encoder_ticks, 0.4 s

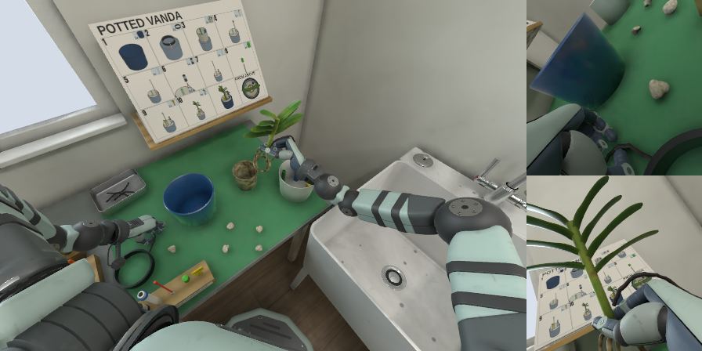R joints 88 16 50 83 -53 4 -17, 535 126 1040, -17 98 -2, 91 17 38, 0, tips 22 35 104, 14 40 105, 5 38 53, -8 37 47. L joints 140 55 -50 119 -43 1 -92, 299 420 799, 1 -2 -100, -93 38 -2, 5, tips 14 -27 90, 15 -53 91, 5 -36 62, -8 -34 56. Torso joints 719. Base. Head 15 51. Camera 127 21 1446, 60 16 -78, 25 -97 0
3051,2231,2617,2991,1446,2090,1857,0,22,35,104,14,40,105,5,38,53,-8,37,47,3643,2679,1483,3404,1564,2064,1000,5,14,-27,90,15,-53,91,5,-36,62,-8,-34,56,719,0,0,2048,2214,2631

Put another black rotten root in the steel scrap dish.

3052,2231,2617,2993,1447,2091,1856,0,19,44,102,16,30,100,5,38,53,-8,36,47,3642,2681,1483,3404,1564,2064,999,1,14,-29,90,15,-47,91,6,-36,63,-8,-33,56,719,0,0,2048,2214,2631
